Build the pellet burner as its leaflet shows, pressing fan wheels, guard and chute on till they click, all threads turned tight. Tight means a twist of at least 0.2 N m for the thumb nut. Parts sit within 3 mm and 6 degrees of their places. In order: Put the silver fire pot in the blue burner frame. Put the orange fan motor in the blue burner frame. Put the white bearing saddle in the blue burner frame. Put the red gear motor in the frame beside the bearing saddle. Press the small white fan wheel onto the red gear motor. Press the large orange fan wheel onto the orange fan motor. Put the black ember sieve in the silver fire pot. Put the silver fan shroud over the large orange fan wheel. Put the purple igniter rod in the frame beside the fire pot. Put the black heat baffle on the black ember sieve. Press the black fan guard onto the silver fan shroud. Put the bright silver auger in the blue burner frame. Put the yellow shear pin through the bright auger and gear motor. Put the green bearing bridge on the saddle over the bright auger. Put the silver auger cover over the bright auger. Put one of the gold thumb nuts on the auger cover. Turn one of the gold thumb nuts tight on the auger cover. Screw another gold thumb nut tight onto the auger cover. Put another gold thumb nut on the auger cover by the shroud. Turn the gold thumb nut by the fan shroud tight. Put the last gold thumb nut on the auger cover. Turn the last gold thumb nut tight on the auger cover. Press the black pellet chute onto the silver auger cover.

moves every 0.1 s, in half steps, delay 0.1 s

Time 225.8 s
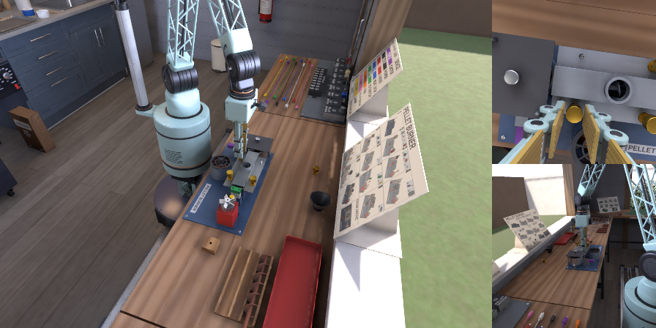C541 R499675472500600500471500404028e454503537

hold
R500500500500502500500
R500500500500526500500
R500500500501558498500
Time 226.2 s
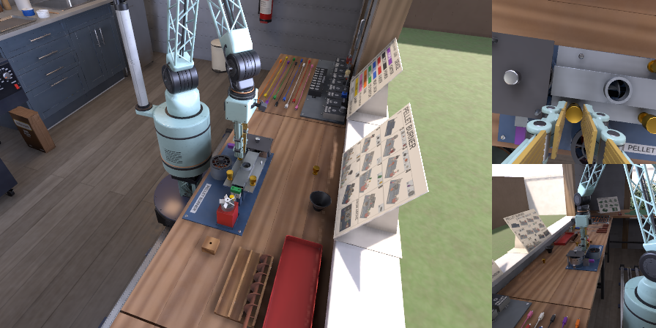C541 R499675472500600500470500405024e454503537

R500500500501580498500
R500500500500588500500
R500500500500582500500
R499500502500550500500
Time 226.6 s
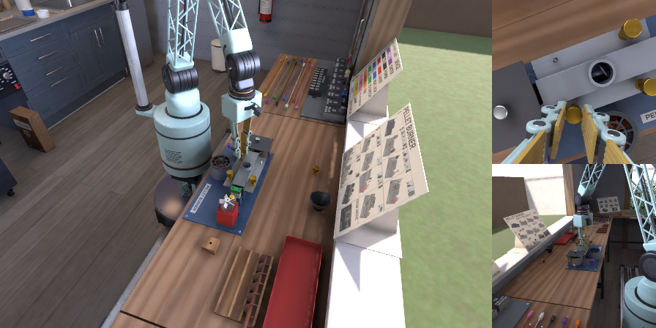C541 R499675472500600500424500435025e454503537

hold
hold
R500500500502510501500
R500502500502538501500
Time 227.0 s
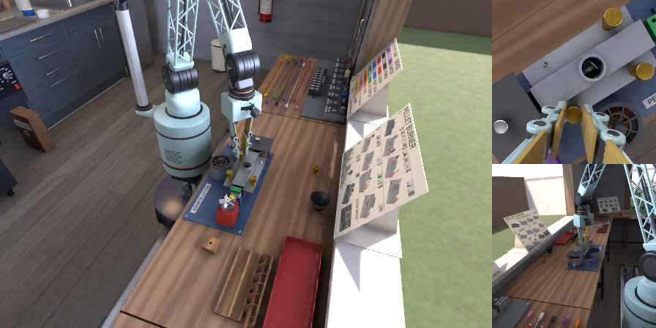C541 R499675472500600499416500446024e453503537

R500504500500570500500
R500506500500586500500
R500506500500588500500
R500506500500590500500
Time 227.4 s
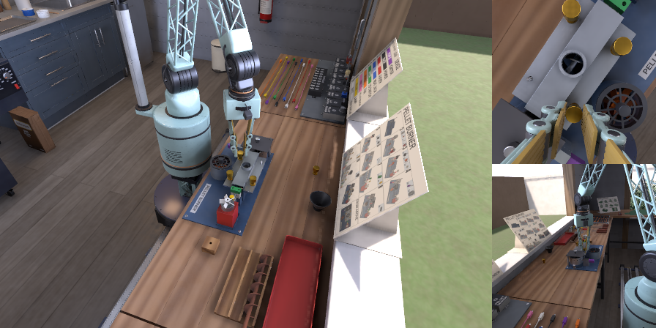C541 R499676472500600500400500490025e454503537

R500506500500588500500
R500504500501588498500
R500504500500588500500
R500504500500590500500
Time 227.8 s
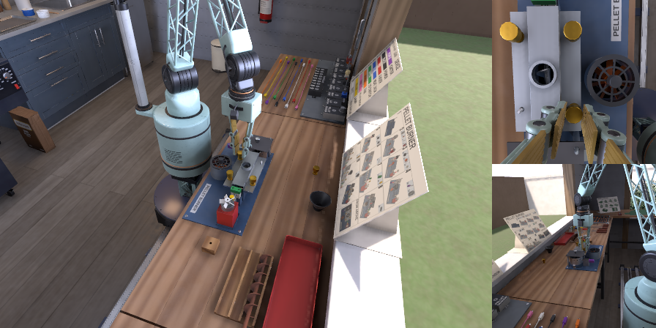C541 R499676472500600500414500550025e454503537

R500504500500588500500
R500504500501590498500
R500504500500570500500
R500502500502538501500
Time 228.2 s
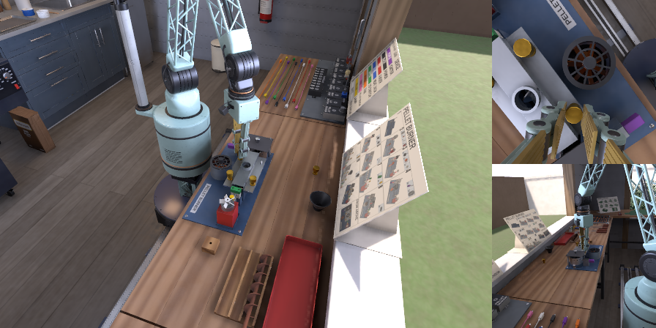C541 R499676472501600500459501591025e453503537

hold
hold
R500502500500502500515
hold
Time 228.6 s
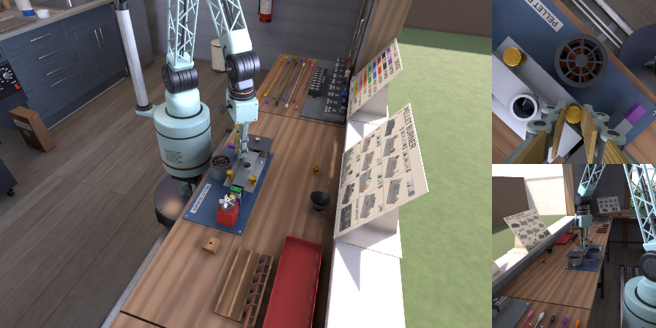C541 R499676472500600500467500594024e454503537

hold
hold
R500498500
R500482500
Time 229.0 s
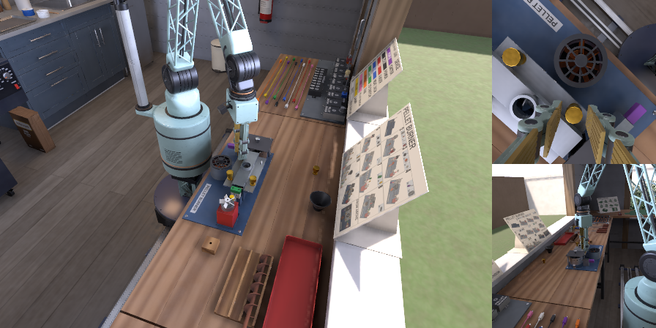C541 R499676472500600500467500595040e454503537

R503464499500498500500
R512458501500492500500
R523466501500482500500
R540482501500470500500
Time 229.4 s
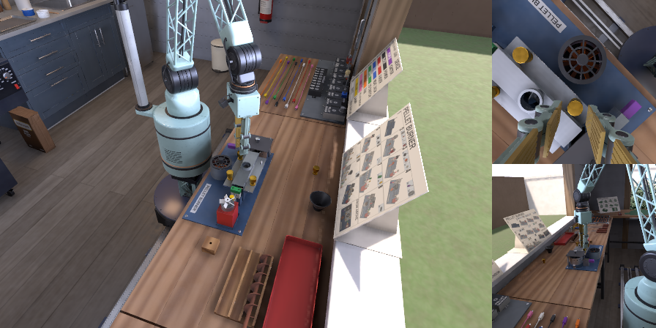C541 R500669472500600500464500593040e452502540

R559494502500458500500
R580506499500442500500
R597508500500430500500
R608508501501422498500
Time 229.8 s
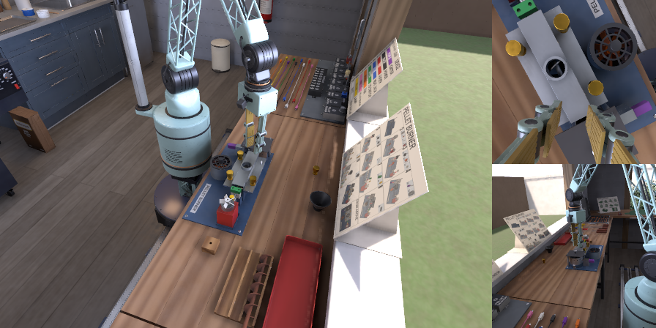C541 R514668472499600500434500575040e457503540

R613510501501418498500
R611516500501420498500
R611526500501422496500
R608534501501422496500
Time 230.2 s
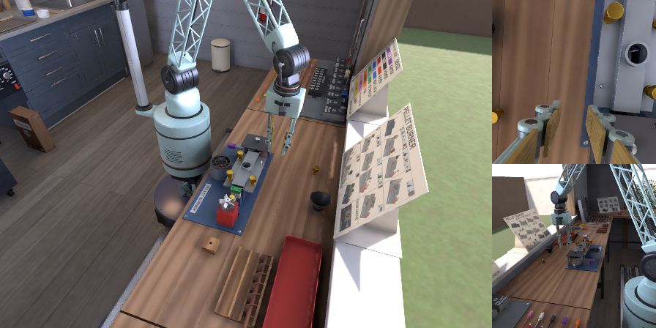C541 R537671472498600500404498526040e472509535

R608538501501422496500
R604538500501426496500
R595534499500432493500
R580530499500442493500
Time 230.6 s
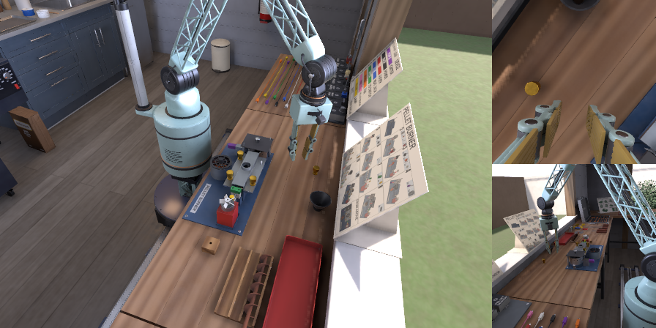C541 R559678471497600500404497471040e488518529

R568526500499450494500
R556522499501458496500
R546518500501466496500
R533518498499476494500
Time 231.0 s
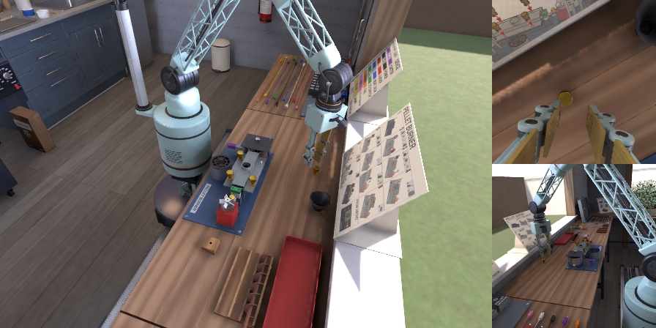C541 R573683471498600500420499440040e499525526

R522516500499486494500
R510510500499494497500
hold
hold
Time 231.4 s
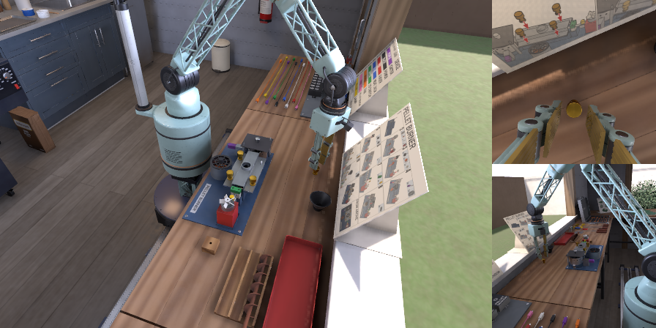C541 R577686471499600500426499432040e503527525

hold
hold
R501514498
R501526498
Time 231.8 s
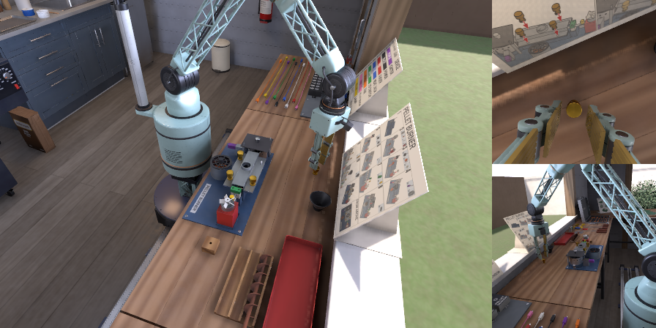C541 R577686471500600500426500433040e502527525

R501532498
R499524502
R499516502
hold
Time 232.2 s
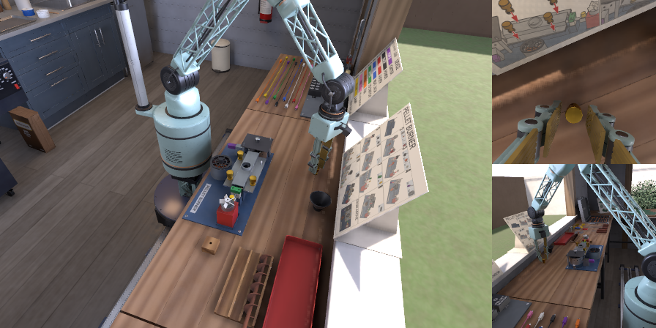C541 R577692471500600500426500433040e505529524

hold
hold
R500500500500500500460
hold
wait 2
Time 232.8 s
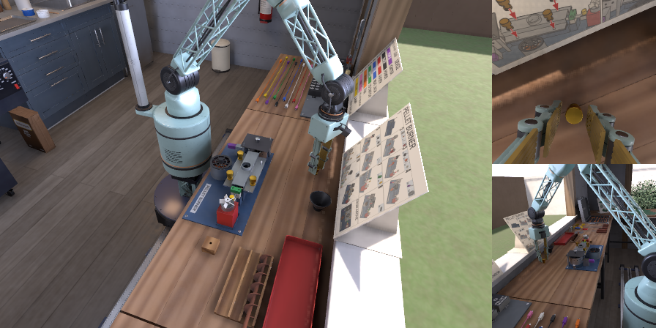C541 R577692471500600500426500433040e505530523

hold
hold
R498496499
R497486498500496500500
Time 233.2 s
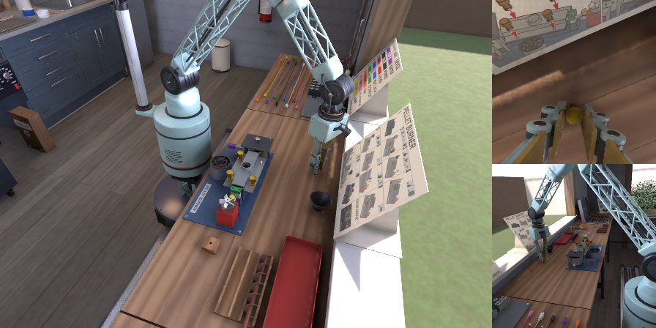C541 R577692471500600500426500433025e505530523

R491474499500488500500
R481470499500474500500
R469474496500460500500
R457476492500444500500
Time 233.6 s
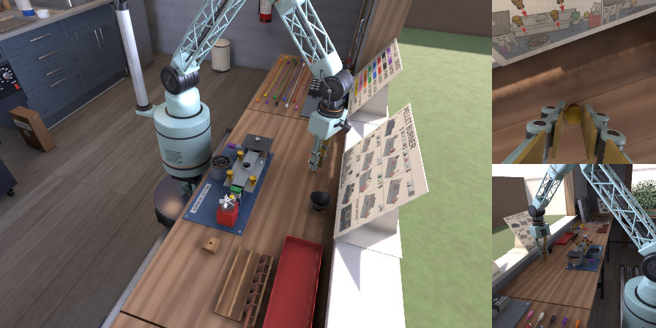C541 R575688471500600500433500426024e502527525

R447476493502432501500
R443476495502426501500
R441476494499424502500
R442476492499422502500
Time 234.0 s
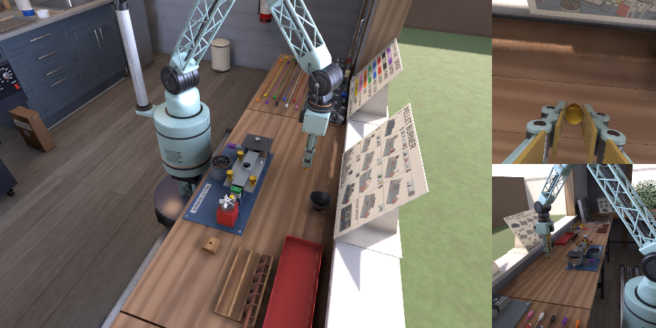C541 R565683470501600500474500404024e493522526

R440476493499422504500
R441476491499424504500
R441476494499424504500
R441474494501424503500
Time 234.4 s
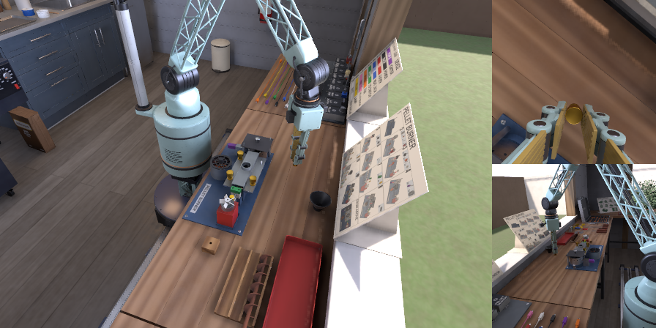C541 R552678469501600500530500405024e484516528

R441476494501424503500
R441476491499422502500
R442476492499422502500
R441478494499424504500
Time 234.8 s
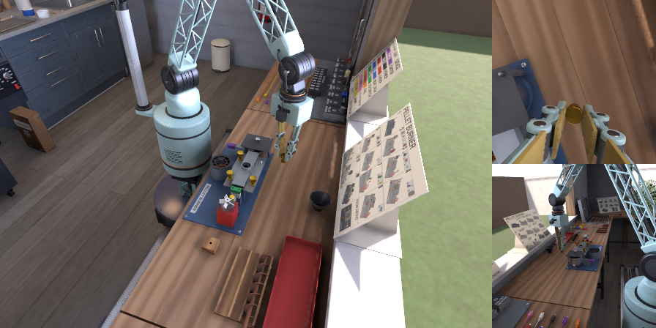C541 R540673467502600500576499435024e475511531

R444482494499426504500
R446488495499428504500
R451490494499436502500
R457492495499446502500
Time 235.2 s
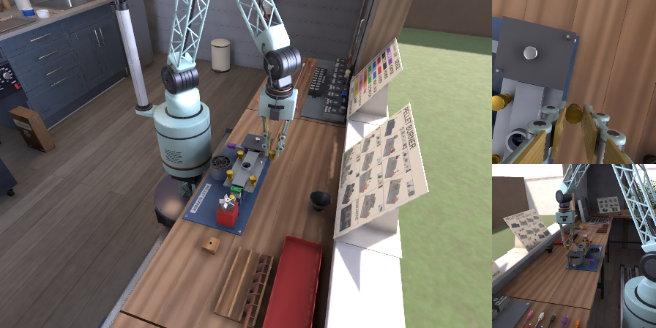C541 R528669466501600500599499485024e467508533

R466500496501456503500
R478506497501468503500
R487516498501480503500
R491522499499490502500
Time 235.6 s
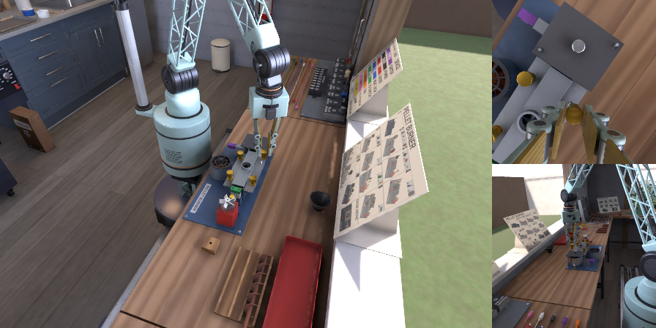C541 R521669465501600500598499518024e463507534

R496518499
hold
hold
hold
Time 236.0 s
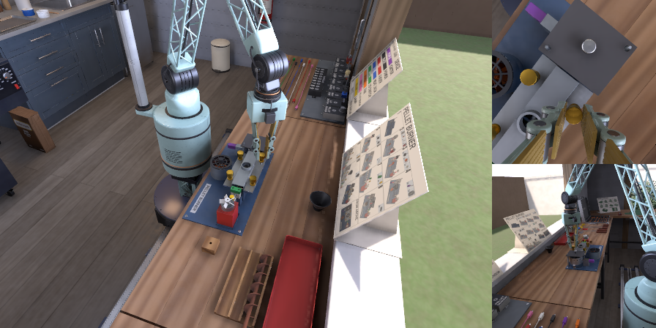C541 R519672465500600500597500522024e464507532

R502502501
R502506501
R502510501
R500512500
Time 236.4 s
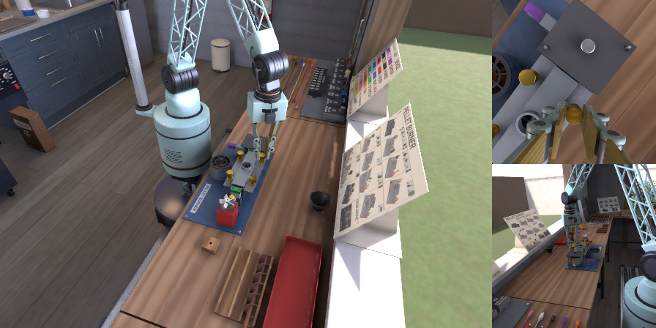C541 R520673465500600500597500522024e464507532

R500512500
R500512500
R500508500
hold
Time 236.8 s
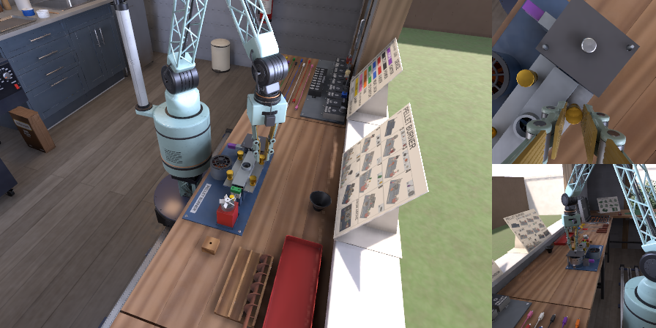C541 R520675465500600500597500522024e465508531

hold
R500504500500532500500
R500504500500566500500
R500504500500584500500
R500504500500584500500
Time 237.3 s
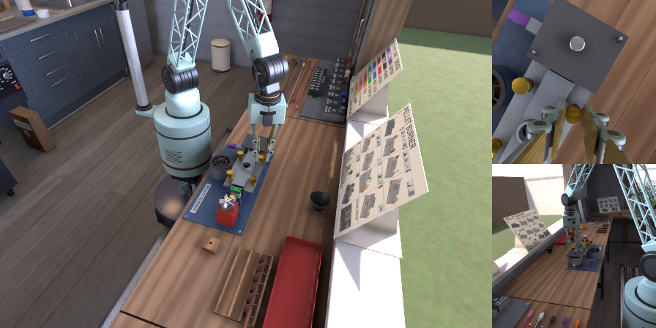C541 R520675465500600500600500500024e466508531

R500504500500584500500
R500504500501584498500
R500504500501584498500
R500504500500584500500
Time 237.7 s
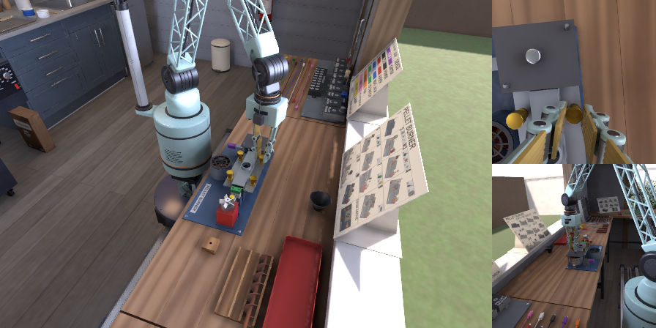C541 R520675465500600500582500443024e465508531

R500504500500584500500
R500504500500584500500
R500504500500584500500
R500504500500584500500
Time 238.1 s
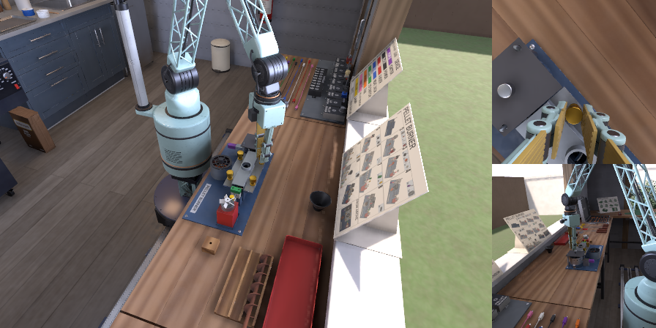C541 R520675465500600500534500406024e466508531

R500504500501584498500
R500504500500574500500
R500504500500542500500
hold
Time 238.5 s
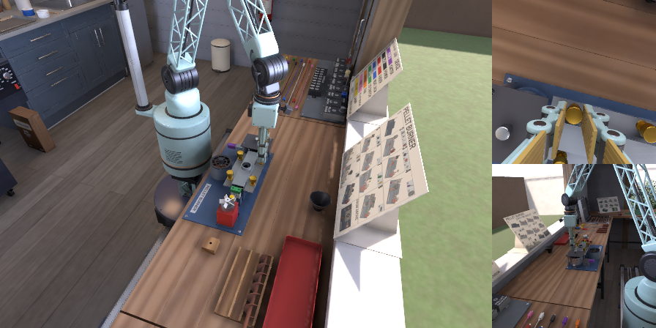C541 R520675465500600500477500403024e466508531

hold
R500504500500502500510
R500504500500502500505
hold
